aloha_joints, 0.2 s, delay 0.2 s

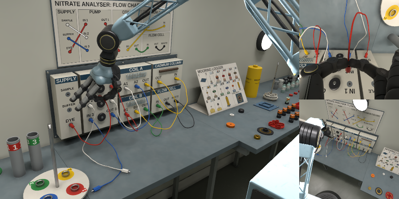R joints 6 40 30 90 -38 43 -40, 845 172 263, 29 -3 -96, 14 99 1, 0, tips 0 -13 158, 30 118 163, 0 8 160, -30 118 163. Torso joints 521. Base. Camera 13 701 652, 67 -65 -37, -68 -73 3
[0.102, 0.707, 0.522, 1.576, -0.667, 0.749, -0.702, 0.00, 0.000, -0.013, 0.158, 0.030, 0.118, 0.163, 0.000, 0.008, 0.160, -0.030, 0.118, 0.163, 0.521, 0.000, 0.000, 0.000]

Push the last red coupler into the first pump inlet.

[0.097, 0.808, 0.528, 1.393, -0.682, 0.800, -0.834, 0.00, 0.000, -0.011, 0.157, 0.030, 0.120, 0.161, 0.000, 0.004, 0.158, -0.030, 0.121, 0.160, 0.521, 0.000, 0.000, 0.000]
